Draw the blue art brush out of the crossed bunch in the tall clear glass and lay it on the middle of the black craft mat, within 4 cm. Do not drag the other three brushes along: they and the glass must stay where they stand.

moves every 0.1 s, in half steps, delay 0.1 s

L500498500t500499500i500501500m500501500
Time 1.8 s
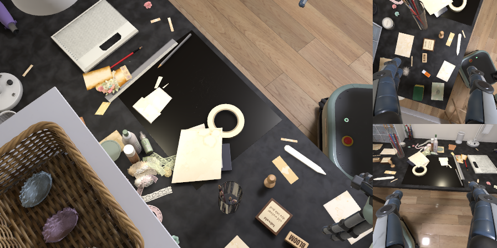C567 R554734447438558447431493572126t500425646i512574647m488574647e615705472 L574724291471594517559503581126t500575645i512426647m488426647e608677295

L489498504499496502500t500488500i500512500m500512500
R500498500 L474500510498488505500i500512500m500512500
L449502517495478511500t500489500i500511500m500511500
R499498502 L426504524495468517500t500493499i500511499m500511499
L411504529495460522500t500494500i500511500m500511500
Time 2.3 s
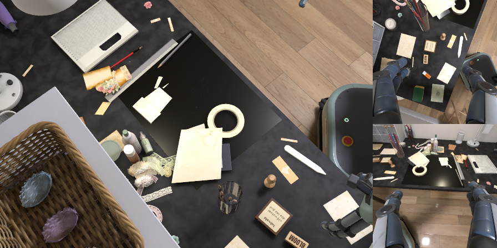C567 R554734447438558447431493572126t500425646i512574647m488574647e615705472 L569724292467593514553506585106t500562646i512439647m488439647e606678299

L403504532497458527500t500494500i500510500m500510500
L399504532499456528500t500494500i500505500m500505500
L399506532502458529500t500493500i500503500m500503500
L397506531506458531500t500500501i500503500m500503500
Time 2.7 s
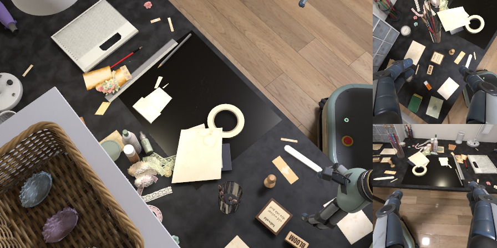C567 R554734447438558447431493572126t500425646i512574647m488574647e615705472 L554725296454588503531513594088t500555646i512450647m488450647e600681308

L396506533508458532500t500490501i500512500m500512500
L396506533511460531500t500497500i500501500m500501500
L396506533512462532500t500491499i500505500m500505500
L401506531514464532500t500501499i500495500m500495500
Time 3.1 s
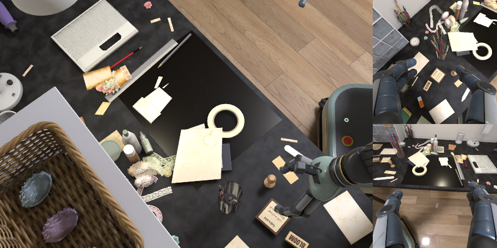C567 R554734447438558447431493572126t500425646i512574647m488574647e615705472 L537726301440580495508512599075t500548646i512456647m488456647e593687316

L407504529517468531500t500502499
L422504525515472526500
L437502520512478523500
L457502514509486515500
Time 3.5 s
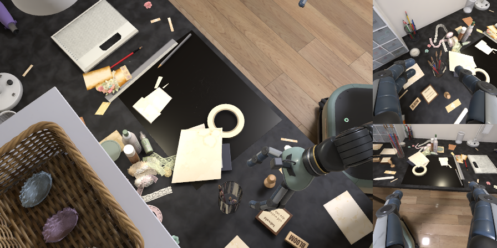C567 R554734447438558447431493572126t500425646i512574647m488574647e615705472 L524727304431571490491504599079t500549645i512452647m488452647e588691320

hold
hold
hold
hold
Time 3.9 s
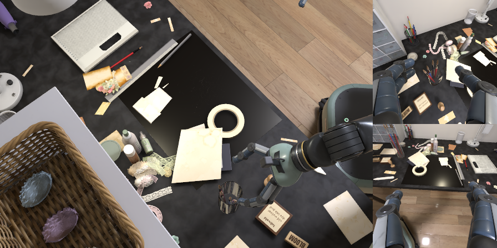C567 R554734447438558447431493572126t500425646i512574647m488574647e615705472 L518727306427567489485500599080t500550645i512452647m488452647e585693322

L501500498t500497500i500501500m500501500
L507510494503508503500t500487500i500512500m500512500
L513522486505518509500
L523538477507528514500i500512500m500512500
L527550473508534521500t500489500i500512500m500512500
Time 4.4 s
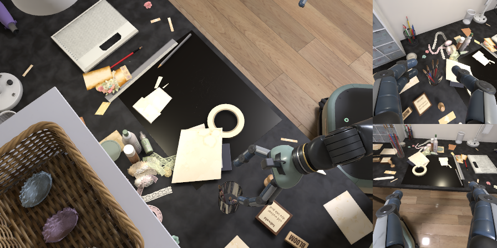C567 R554734447438558447431493572126t500425646i512574647m488574647e615705472 L519729305425566493490498599060t500539645i512461647m488461647e588697318

L530558467510536528500t500489500i500512500m500512500
L530564467511536535500t500497500i500502500m500502500
L525568467511532540500t500488497i500510498m500510498
L519572471509526543500t500496499i500504499m500504499
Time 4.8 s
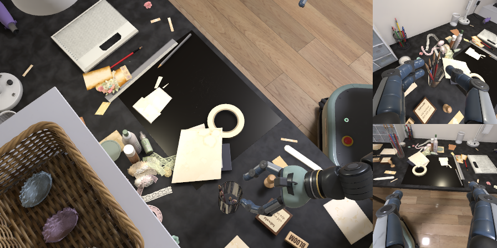C567 R554734447438558447431493572126t500425646i512574647m488574647e615705472 L524738301417554512510493599042t500530645i512471647m488471647e596711305

L504576476508520541500t500487497i500511498m500511498
L487576484507514538500t500499501i500502500m500502500
L462564497t500503502i500498501m500498501
L444546508503504514500
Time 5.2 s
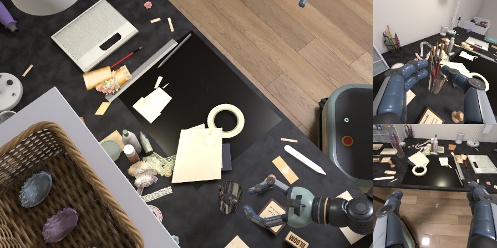C567 R554734447438558447431493572126t500425646i512574647m488574647e615705472 L524750298409534524522492597025t500521644i512479645m488479645e599730298

L439530515
L447518516
L467510512
hold
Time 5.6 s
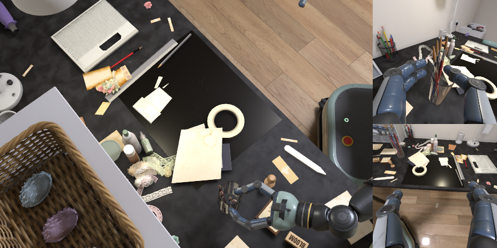C567 R554734447438558447431493572126t500425646i512574647m488574647e615705472 L515755299408530525524492597033t500526646i512475647m488475647e591734298

hold
hold
hold
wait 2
L500496500
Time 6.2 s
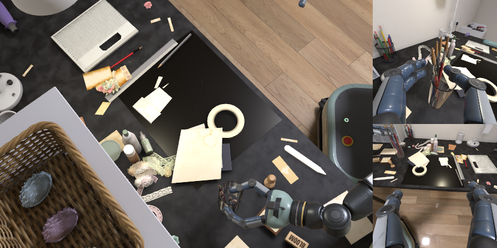C567 R554734447438558447431493572126t500425646i512574647m488574647e615705472 L514755300408530525524492597034t500526646i512475647m488475647e590734299

hold
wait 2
Lt500495500i500505500m500505500
hold
L501498503t500494500i500505500m500505500
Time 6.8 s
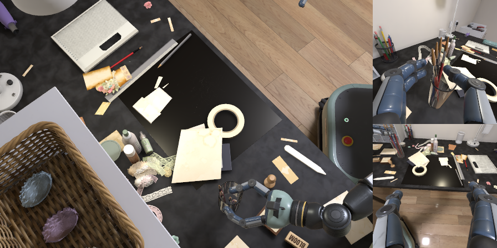C567 R554734447438558447431493572126t500425646i512574647m488574647e615705472 L514755300408530525524492597030t500524646i512477647m488477647e590734299

Lt500494500i500505500m500505500
Lt500495500i500505500m500505500
Lt500494500i500505500m500505500
Lt500495500i500505500m500505500
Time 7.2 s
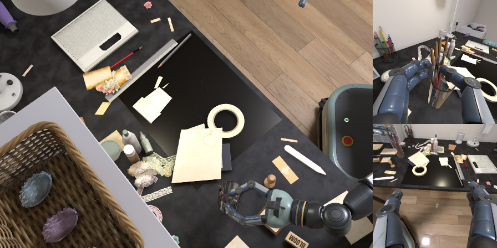C567 R554734447438558447431493572126t500425646i512574647m488574647e615705472 L514755300408530525524492597015t500516646i512484647m488484647e591734299

Lt500495500i500505500m500505500
Lt500495500i500505500m500505500
Lt500495500i500505500m500505500
Lt500494500i500505500m500505500
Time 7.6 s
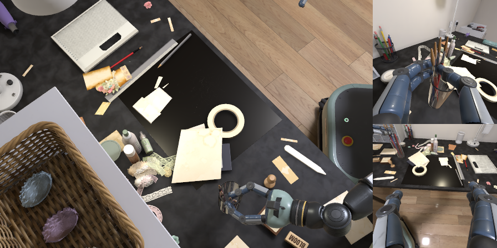C567 R554734447438558447431493572126t500425646i512574647m488574647e615705472 L514755300408530525524492597005t500511646i512488647m488488647e591734299

Lt500499500i500501500m500501500
Lt500496497i500503498m500503498
L500498500t500494496i500505497m500505497
hold
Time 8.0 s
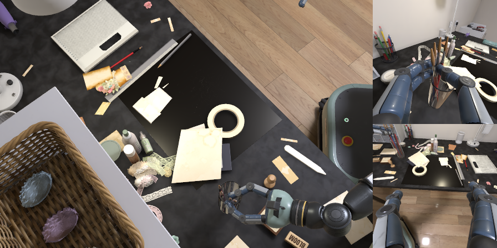C567 R554734447438558447431493572126t500425646i512574647m488574647e615705472 L514755300408530525524492597003t500510645i512490646m488490647e591734299

Lt500493498
Lt500494498i500504499
hold
Lm500505499
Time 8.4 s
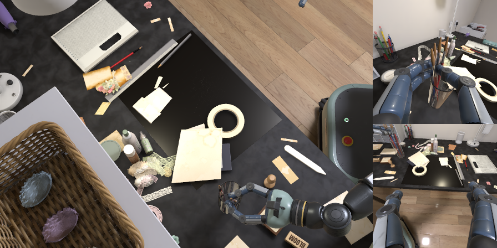C567 R554734447438558447431493572126t500425646i512574647m488574647e615705472 L514755300408530525524492597002t500510646i512490647m488490646e591734299

hold
hold
hold
hold
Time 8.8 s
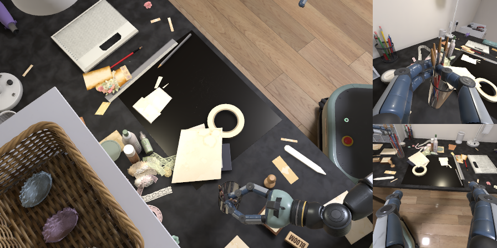C567 R554734447438558447431493572126t500425646i512574647m488574647e615705472 L514755300408530525524492597002t500510646i512490647m488490647e591734299

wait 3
L500482500
L500464500
L499438497
L499418497
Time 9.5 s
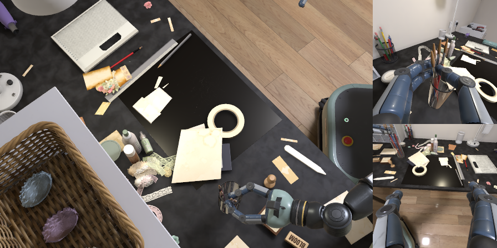C567 R554734447438558447431493572126t500425646i512574647m488574647e615705472 L514752300408530525524492597002t500510646i512490647m488490647e591731299

L498398495
L498382495
L498370495
L498364495
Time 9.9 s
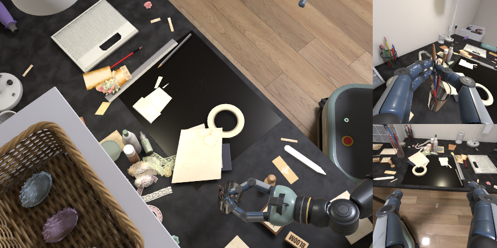C567 R554734447438558447431493572126t500425646i512574647m488574647e615705472 L514739299408530525524492597002t500509646i512490647m488490647e590721298

L498370495
L497384497
L499420497
hold
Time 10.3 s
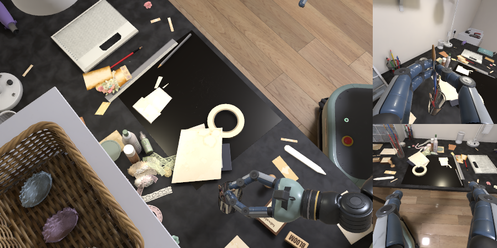C567 R554734447438558447431493572126t500425646i512574647m488574647e615705472 L513719298408531525524492597002t500509646i512490647m488490647e589705297

L500482500
hold
hold
hold
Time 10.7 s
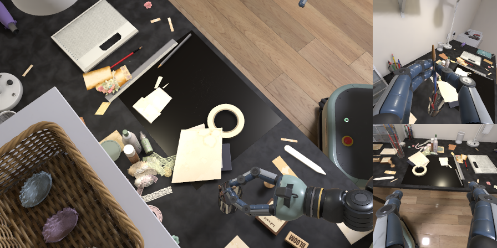C567 R554734447438558447431493572126t500425646i512574647m488574647e615705472 L513714298408530525524492597002t500509646i512490647m488490647e589700297

L513480515498500504500
L524462530495502507500
L531460564491506507500
L529474589482512505500
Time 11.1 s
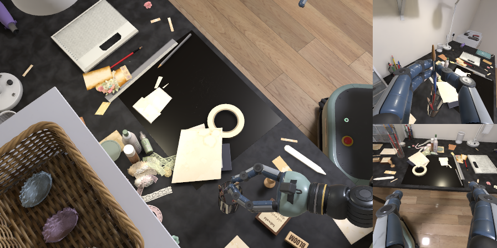C567 R554734447438558447431493572126t500425646i512574647m488574647e615705472 L516710302408529525525495597002t500509646i512490647m488490647e592698300

L518496604473518501500
L508514602463520499500
L501526597456522496500
L498532591454522495500
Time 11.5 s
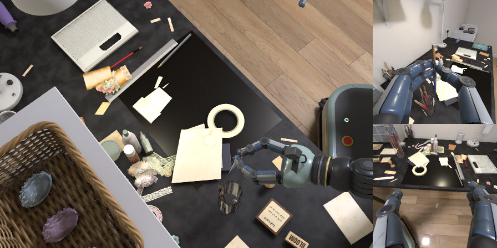C567 R554734447438558447431493572126t500425646i512574647m488574647e615705472 L518711317410533528534511593002t500509646i512490647m488490647e594697312

L495538587452524494500
L493542586452526494500
L491546586454526495500
L490546583455526493500
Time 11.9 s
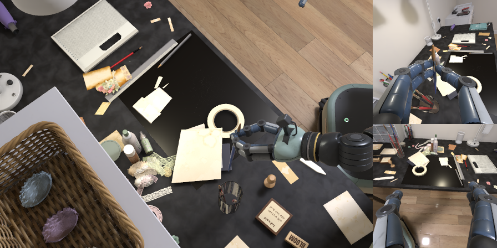C567 R554734447438558447431493572126t500425646i512574647m488574647e615705472 L517716329414542530544530584002t500509646i512490647m488490647e592697320

L489548580455526493500
L487548579455528493500
L488550578457528494500
L488552578456530496500
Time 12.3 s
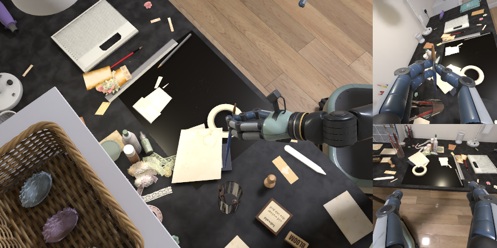C567 R554734447438558447431493572126t500425646i512574647m488574647e615705472 L515725343421554530558549565002t500509646i512490647m488490647e586699332

L488554578456530496500
L487554575457530494500
L485554574457530494500m500506498
L486554572457532494500
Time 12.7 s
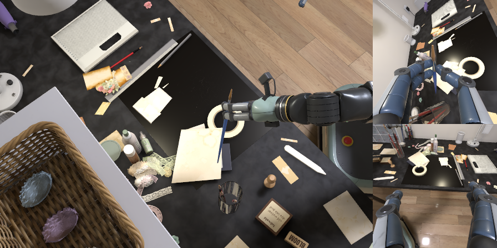C567 R554734447438558447431493572126t500425646i512574647m488574647e615705472 L513734355428563529568560542002t500509646i512490647m488490647e581701342

L486556572459532495500
L487556571459532495500
L487556569459532495500
L486556568459532495500
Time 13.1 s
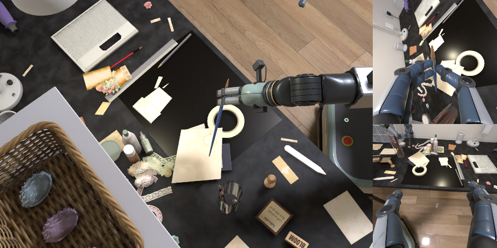C567 R554734447438558447431493572126t500425646i512574647m488574647e615705472 L511744366434571525575564515002t500509646i512490647m488490647e575705353

L486558568459534495500
L486558566460534496500
L487560564461534494500
L485560563461534494500
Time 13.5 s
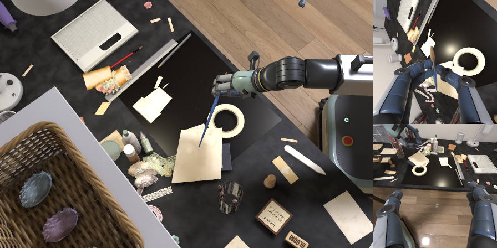C567 R554734447438558447431493572126t500425646i512574647m488574647e615705472 L509753376441578520577562487001t500509645i512491646m488491647e570709364

L485560563461534494500
L486562562460534496500t500497499i500502499m500502499
L487564560460534496500i500501500
L488564558461534494500
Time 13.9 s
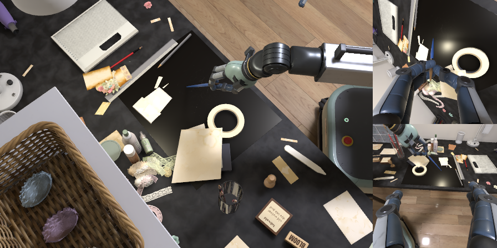C567 R554734447438558447431493572126t500425646i512574647m488574647e615705472 L506762385446583515575556463000t500505644i512494645m488494646e565713372

L488566558461534494500i500501500
L487566555461534494500
L488570552459536493500
L488572547462534492500
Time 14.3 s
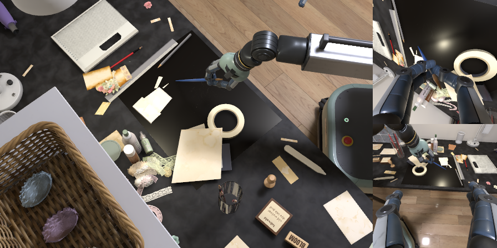C567 R554734447438558447431493572126t500425646i512574647m488574647e615705472 L504774394451587505566541437000t500504644i512494646m488494646e559721387

L491578542465530489500t500498499i500502499
L491582535472524490500m500501499
L493580525482516492500
L496572514
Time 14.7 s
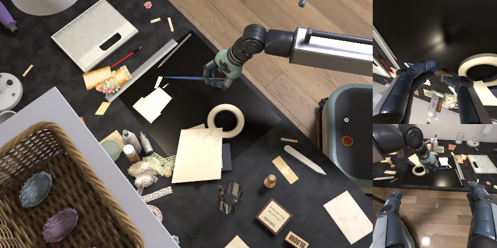C567 R554734447438558447431493572126t500425646i512574647m488574647e615705472 L503787400456590497557525422000t500504644i512494645m488494645e554731396

L499558506497504497500m500501500
L501544503
L500526500
hold
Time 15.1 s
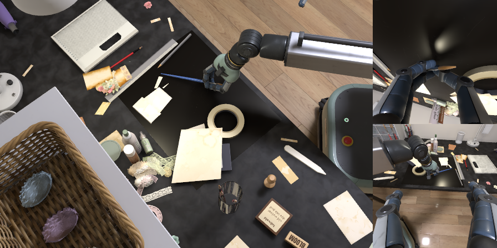C567 R554734447438558447431493572126t500425646i512574647m488574647e615705472 L503794401457590496556524421000t500504644i512494645m488495645e553736397

hold
hold
L500500500
hold
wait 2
